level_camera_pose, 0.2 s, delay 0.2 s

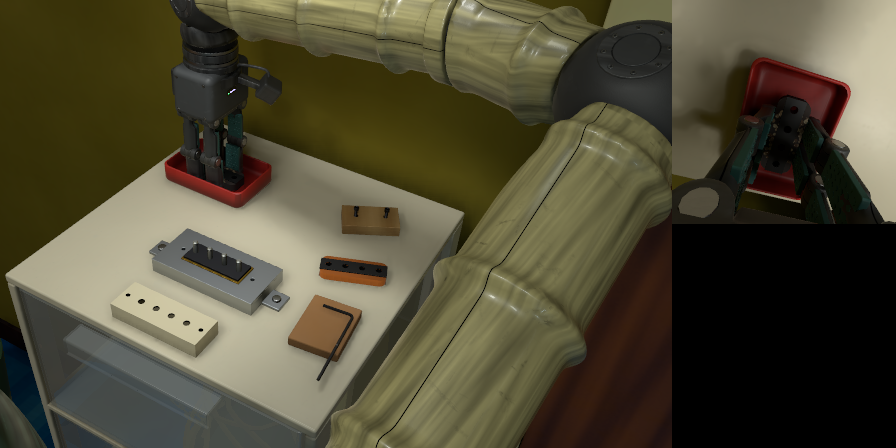R -117 544 780, 0 100 0, -48 0 -88, 30. Camera 1446, 4 63 78, 100 -7 0
R471636445500600500452500412030

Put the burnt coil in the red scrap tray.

R471636445500600500451500413045
